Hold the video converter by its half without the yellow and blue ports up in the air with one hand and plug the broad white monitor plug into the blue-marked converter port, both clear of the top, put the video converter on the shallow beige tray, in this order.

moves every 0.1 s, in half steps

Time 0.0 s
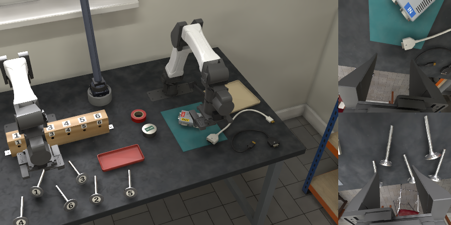C542 R404768471500600502593499538075 L540769528499600501592501539075

hold
L499502504500510500500
L497504513501524499500
L494506524503542497500
L489506533503558497500
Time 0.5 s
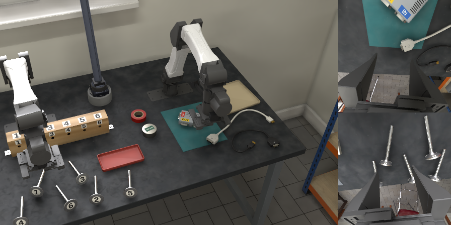C542 R404768471500600502593499538075 L540771530499600504597500524075

L488504535501568496500
L488504538501572496500
L490504539501574496500
L490506539501576496500
L491506537501576496500
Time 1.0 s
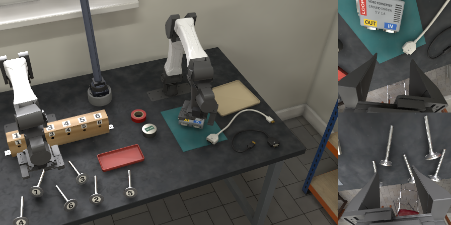C542 R404768471500600502593499538075 L538772538503600504596498471075

L489506536502574494500
L489506536502574494500
L488506538502574494500
L490506539504576496500
L491506537504574496500
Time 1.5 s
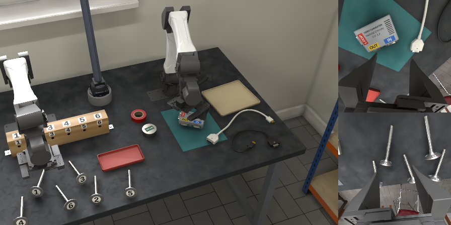C542 R404768471500600502593499538075 L535774546508600504566497425075

L492508536504574496500
L491508537501574496500
L490510539501576496500
L490512539502576494500
L490520539502576494500
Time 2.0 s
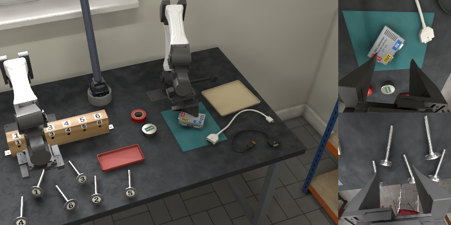C542 R404768471500600502593499538075 L533776554512599500516498401075

L490528539502576494500
L491532535502566494500
L492528525502550494500
L494520516501532496500
L498510509
